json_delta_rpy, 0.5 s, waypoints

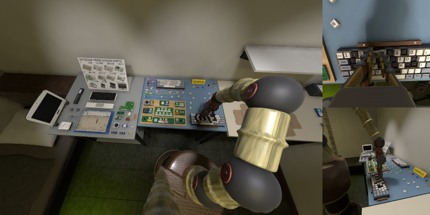R 530 58 51, 0 0 -100, 40 -92 0, 15. Base. Camera 34 221 919, 40 21 -89, 46 -89 0

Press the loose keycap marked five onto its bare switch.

{"arm": {"position": {"x": -0.7, "y": 0.3, "z": -1.6}, "rotation": {"roll": 0.1, "pitch": -0.2, "yaw": 0.0}, "grip": 0.23}, "base": {"forward": 0.1, "left": 0.0, "turn_left": 0.0}}
